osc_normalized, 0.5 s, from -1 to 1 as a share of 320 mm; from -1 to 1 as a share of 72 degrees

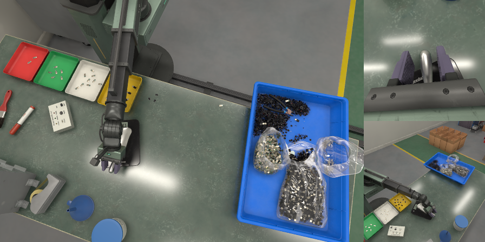R 281 -766 60, 9 -73 -67, -99 -13 0, 42. Base. Camera 590 -737 992, -11 27 -96, 93 36 -1

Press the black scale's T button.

[-0.087, 0.157, 0.106, -0.183, -0.016, -0.027, 0.97, 0.000, 0.000, 0.000]
